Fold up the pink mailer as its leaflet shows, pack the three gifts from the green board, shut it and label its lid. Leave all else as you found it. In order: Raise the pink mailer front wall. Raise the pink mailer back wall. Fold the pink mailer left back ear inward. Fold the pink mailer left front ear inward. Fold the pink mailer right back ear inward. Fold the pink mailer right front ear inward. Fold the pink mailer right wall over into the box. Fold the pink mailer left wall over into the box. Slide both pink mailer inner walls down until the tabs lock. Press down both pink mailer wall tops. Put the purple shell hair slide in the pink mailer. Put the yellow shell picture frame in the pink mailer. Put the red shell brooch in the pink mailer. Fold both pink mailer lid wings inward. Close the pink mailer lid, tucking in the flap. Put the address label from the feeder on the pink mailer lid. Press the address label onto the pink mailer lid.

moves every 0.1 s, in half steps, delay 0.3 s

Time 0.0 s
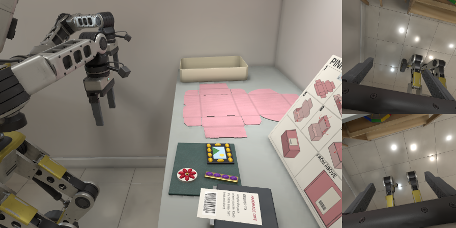C526 R444584426500600500492500400110e418537359 L429578524500600500492500400110e372529567

hold
R500496500 L500496500
R500486500e500486500 L500486500e500486500
R500470500e500470500 L500470500e500470500
R500458500e500460500 L500458500e500460500
R500450500e499456501 L500450500e499454499
R500454500e499456501 L500454500e499456499
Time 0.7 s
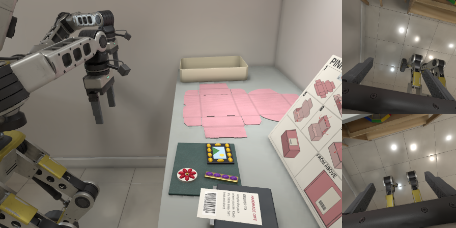C526 R444580426500600500492500400110e418533359 L429574524500600500492500400110e372525567

R500460500e500460500 L500460500e500460500
R500460500e500460500 L500460500e500460500
R500458500e500460500 L500458500e500460500
R500460500e500460500 L500460500e500460500
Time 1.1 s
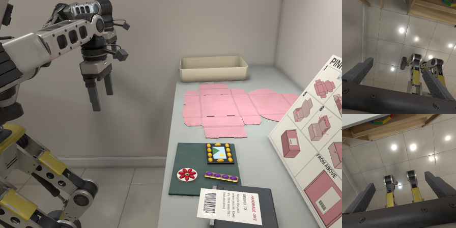C526 R444570426500600500492500400110e417524360 L429564524500600500492500400110e371516567

R500464500e500460500 L500464500e500462500
R500464500e500462500 L500464500e500462500
R500462500e500464500 L500464500e500462500
R500462500e500464500 L500462500e500462500
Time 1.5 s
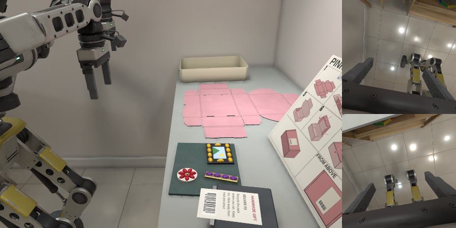C526 R444561426500600500492500400110e417515360 L429555524500600500492500400110e371507567

R500468500e500464500 L500466500e501464501
R500476500e501468499 L500476500e503470503
hold
hold
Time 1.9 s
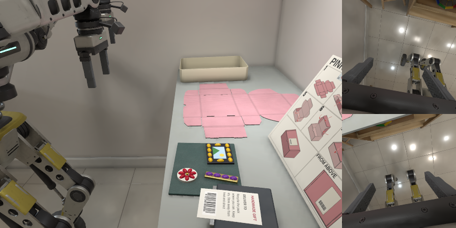C526 R444553426500600500492500400110e418507359 L429547524500600500492500400110e371499567

L500500500
hold
hold
hold
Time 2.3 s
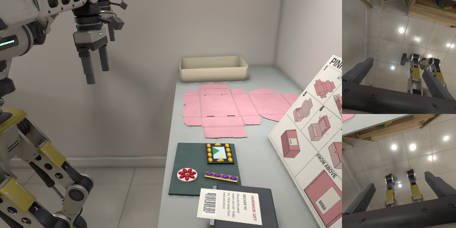C526 R444552426500600500492500400110e418505359 L429546524500600500492500400110e372497567

R500500503
R497502506501504501500
R493502510506508503500
R492504515509512505500
R490506520513516506500
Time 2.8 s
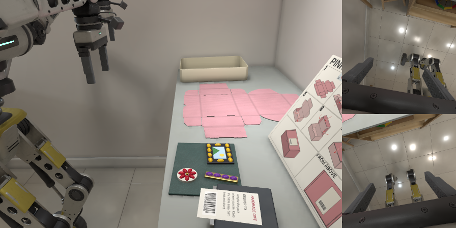C526 R444552426500600500492500400110e418505360 L429546524500600500492500400110e372497567

R484506526515520508500e498500496
R480506531516524512500e498500496
R479506538519530515500e501506499
R478504542521534519500e501510496
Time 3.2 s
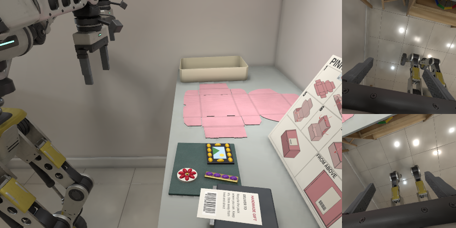C526 R441553431495599510479508403110e418506359 L429546524500600500492500400110e372497567

R474500544521538522500e501510496
R471498547523542526500e500512492
R470494551523546531500e501516493
R470490554523550537500e501514496
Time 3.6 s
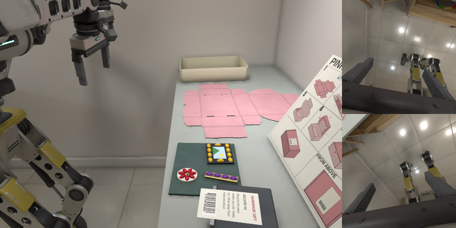C526 R437554439488596524457517411110e418508358 L429546524500600500492500400110e372497567

R470484557523552543500e500514492
R470478557524554548500
R472470558523558556500
R477462558521560563500
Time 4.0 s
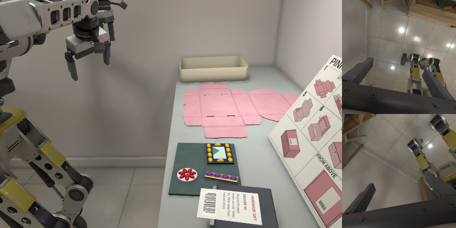C526 R430552450477586546425514436110e418511357 L429546524500600500492500400110e372497567

R483452557522560571500e500518492
R493444556524562581500e498516490
R504434552526562591500
R522424547529564599500
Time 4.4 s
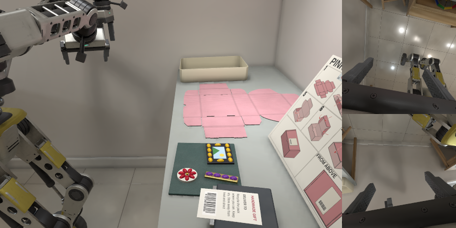C526 R425545463470564571405483475110e418515355 L429546524500600500492500400110e372497567

R544418537533564603500
R563422522536562603500
R582432507538558602500
R594446491537556599500
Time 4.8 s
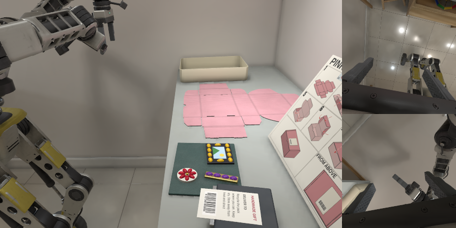C526 R427530474478527594436424506110e418520353 L429546524500600500492500400110e372497567

R604464475537556596500
R609488461534556593500
R606512448531556590500
R596534439528556588500e494520489
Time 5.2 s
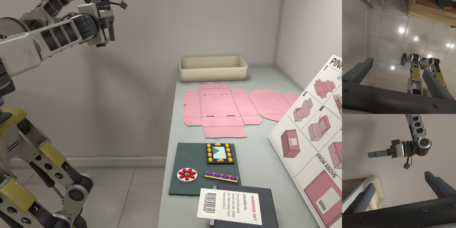C526 R446516474514495599509401494110e417525351 L429546524500600500492500400110e372497567

R583556432525554585500e494528492
R567576426522554582500e494524495
R550588424518554581500
R529598424515552579500
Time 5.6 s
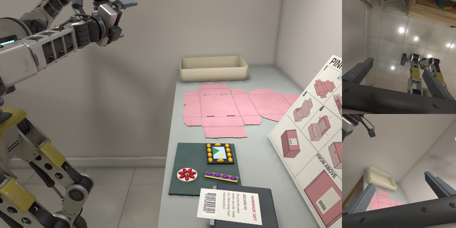C526 R470523461561502579563438453110e416529348 L429546524500600500492500400110e372497567

R509602425512550573500
R492600425508548569500
R478596429503546565500
R464590432499542561500e494520495
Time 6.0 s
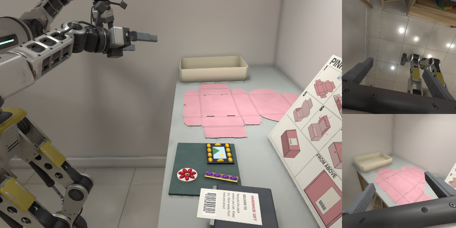C526 R477541446576532557564480426110e414533346 L429546524500600500492500400110e372497567

R453582436497540557500
R446572440494538551500
R444560446491534546500
R442550450492528541500
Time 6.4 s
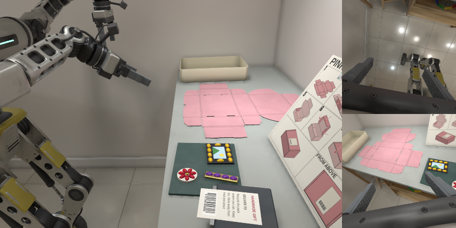C526 R471561431567566533538507408110e412537344 L429546524500600500492500400110e372497567

R445540453491524537500e494512495
R448532459490522532500e496514499
R454526467489520527500e499510499
R459518471490516523500
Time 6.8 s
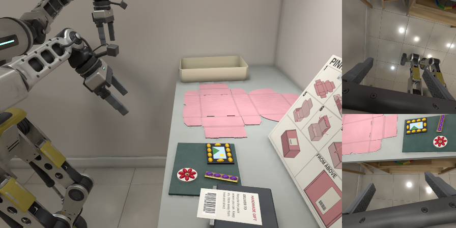C526 R458574419547587514511510401110e411539343 L429546524500600500492500400110e372497567

R468514476492512517500
R474510481494508513500
R481506488496506510500
R490502493497504506500
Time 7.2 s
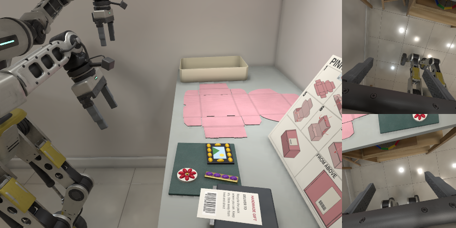C526 R449579411530595502496503400110e410540343 L429546524500600500492500400110e372497567

hold
hold
hold
hold
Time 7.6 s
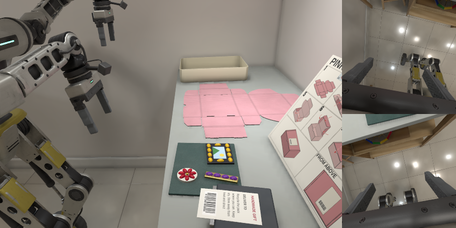C526 R445580409524597498492500400110e410540342 L429546524500600500492500400110e372497567

L500502503500498500500
L500508506499494499500
L499514510496490499500
L501518514494488500500e491528513
L501524514493486499500e488532513
L502532513493482499500
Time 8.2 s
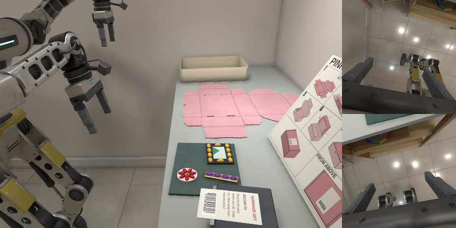C526 R445580409524597498492500400110e410540342 L429547525501600499496499400110e371500569

L502538510492482500500
L503544503490482499500
L505550494489482501500e504570514
L508552483489484501500e515570508
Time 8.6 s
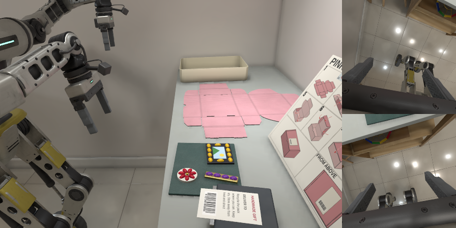C526 R445580409524597498492500400110e410540342 L429554528501600493509493401110e369509572

L511554470489488501500e523570505
L515554454489492501500e534574498
L517552443492494500500e548574489
L521546430494498500500e560566481
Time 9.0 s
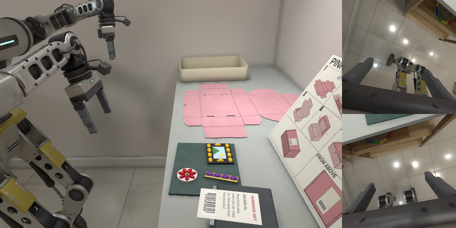C526 R445580409524597498492500400110e410540342 L432567523503599483521483404110e372525574

L522538420496502499500e564558477
L518532414497506497500e568546470
L514526410500510494500e575532462
L513518409505512491500e579520458
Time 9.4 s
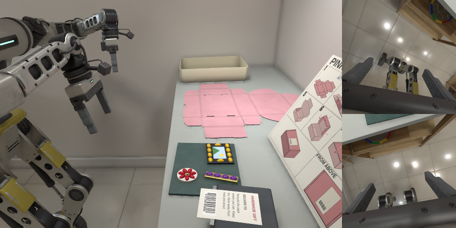C526 R445580409524597498492500400110e410540343 L436576509503598479522479405110e384540570

L511512410507512490500e578510452
L509508416508512488500e574500451
L506506425511514485500e570490450
L504502433512514484500e563482452
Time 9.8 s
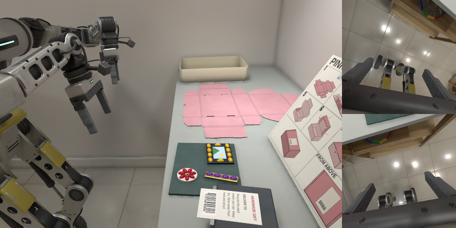C526 R445580409524597498492500400110e410540343 L439580487508598482512482402110e402545561

L501498442512512484500e556474453
L500498452512510484500e549474452
L501498460510510482500e539472460
L501498469509510484500e531472463
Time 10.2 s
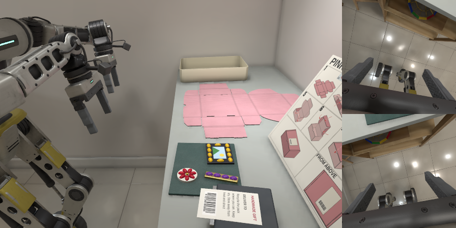C526 R445580409524597498492500400110e410540343 L440581474517598490502489401110e416541549

L502498477508508488500e524476468
L501500484507506490500e517482475
L501500490504504493500e511484485
L501498493503502497500
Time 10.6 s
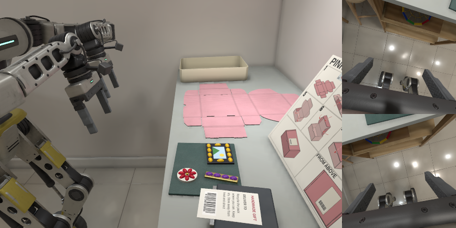C526 R445580409524597498492500400110e410540343 L440580467528596496493498400110e423535541

hold
L500500500
hold
hold
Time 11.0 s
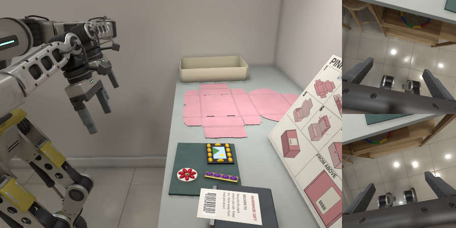C526 R445580409524597498492500400110e410540343 L440580466531595498492500400110e425533539

hold
B500500506
B500500516
R500500500 B500500527
R501500501 B500500537
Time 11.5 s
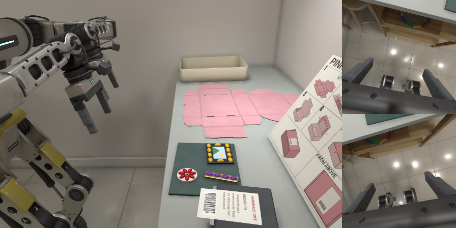C526 R445580409524597498492500400110e411540343 L440580466531595498493500400110e425533539

L499500501 B500500547
R500500503500498500500 B500500555
B500500563
B500500569
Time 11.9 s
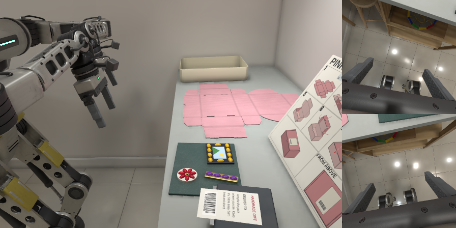C526 R449580421524597501503500400110e421540351 L437580476531595501503500400110e414533548

B500500574
B500500576
L499500501 B500500577
B500500577
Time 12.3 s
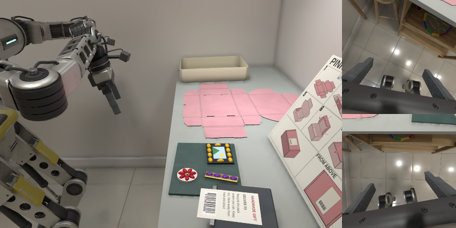C526 R452580443524597506525500403110e439540369 L429580495530595507524500403110e391533560

B500500576
B500500572
B500500567
B500500560
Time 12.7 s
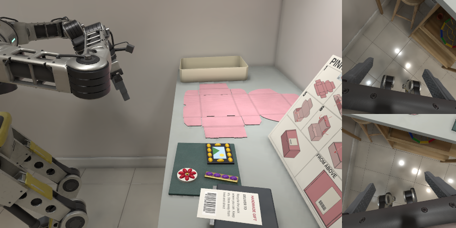C526 R449580468521597511547500412110e455540393 L415580513527595514546500411110e363533567

B500500553
L503500500 B500500544
B500500534
R501500499 B500500523
